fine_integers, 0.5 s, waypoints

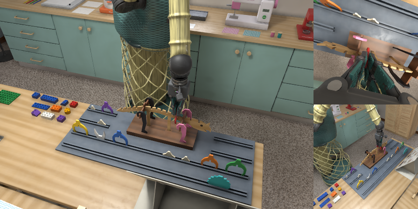R 696 -240 176, 1 -1 -100, -71 -70 0, 6. Base. Camera 1408 -691 935, -68 33 -66, 45 89 -1
69646,-23987,17603,28958,-12103,105,560,0,0,0

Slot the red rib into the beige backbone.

69690,-23961,16466,28972,-12087,131,1,0,2,1
